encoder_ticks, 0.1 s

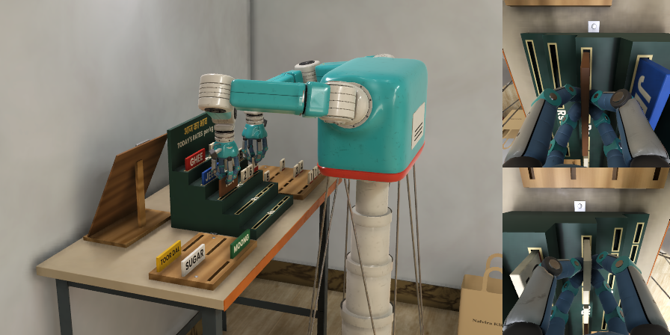R joints 75 39 -76 99 -99 83 119, 437 -119 941, 0 0 -100, -72 69 0, 8, tips 0 -10 123, 12 0 123, 0 12 123, -10 0 122. L joints 90 42 -96 101 -87 67 121, 435 126 941, -1 0 -100, 70 72 -1, 9, tips 0 10 122, 12 0 123, 0 -13 122, -10 0 123. Torso joints 505. Base. Camera -454 2049 1618, 37 -88 -29, -92 -38 -1
2901,2496,1182,3178,926,2995,3397,8,0,-10,123,12,0,123,0,12,123,-10,0,122,3067,2524,959,3192,1056,2814,3421,9,0,10,122,12,0,123,0,-13,122,-10,0,123,505,0,0,2048

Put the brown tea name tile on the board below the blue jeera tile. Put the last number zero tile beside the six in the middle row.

2896,2495,1179,3176,922,2991,3395,0,0,6,113,-11,1,108,-1,-12,108,10,1,110,3061,2524,956,3190,1051,2810,3419,0,0,-6,113,-11,0,107,0,9,108,13,0,107,505,0,0,2048
